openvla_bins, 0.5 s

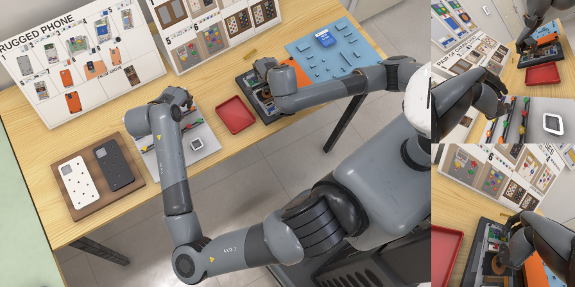R 147 -197 1279, 2 35 94, -17 -92 34, 4, tips 18 32 107, 25 61 109, 6 44 75, -13 40 67. L -94 -97 1170, 15 24 96, -37 91 -17, 21, tips 17 -28 123, 25 -66 125, 6 -65 125, -14 -66 121. Base. Camera 1147, -3 -38 -93

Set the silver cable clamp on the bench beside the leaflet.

128 130 135 127 129 128 10 128 128 128 128 128 128 128 128 128 128 128 128 128 128 128 128 128 128 55 128 128 128 128 128 128 128 128 128 128 128 128 128 128 128
